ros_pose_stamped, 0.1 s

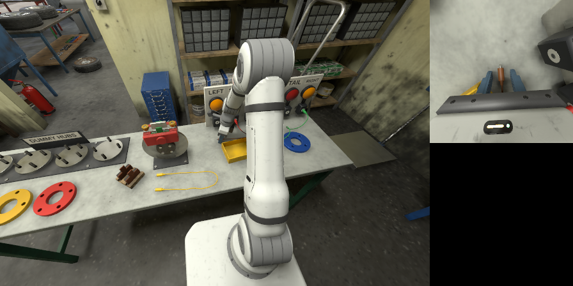R 572 -4 19, 8 16 -98, 92 -40 1, 39. Base. Head -10 49. Camera 1 136 654, 65 -12 -75, -18 -98 0
pose: {position: {x: 0.5721, y: -0.0040, z: 0.0194}, orientation: {x: -0.832, y: -0.547, z: -0.076, w: 0.047}}
gripper: {position: 0.0387}
base: {forward: 0.0000, left: 0.0000, turn_left: 0.000}
head: {pan: -0.181, tilt: 0.854}

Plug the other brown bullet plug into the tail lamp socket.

pose: {position: {x: 0.5721, y: -0.0040, z: 0.0199}, orientation: {x: -0.832, y: -0.547, z: -0.076, w: 0.046}}
gripper: {position: 0.0000}
